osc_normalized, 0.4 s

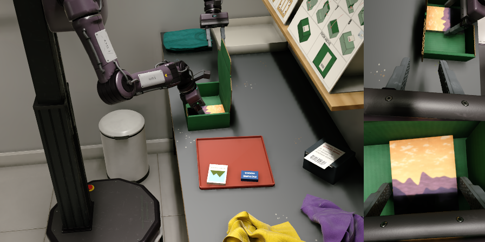R 461 -64 826, 45 1 -89, 2 -100 0, 108. L 540 153 1001, 1 -63 -78, -100 -1 0, 44. Base. Camera 276 -1600 1870, 5 82 -57, 100 -9 -4

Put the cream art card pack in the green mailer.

[0.000, -0.091, 0.421, 0.000, 0.000, 0.103, -0.96, 0.000, 0.000, 0.000, 0.000, 0.000, 0.000, 0.19, 0.000, 0.000, 0.000]
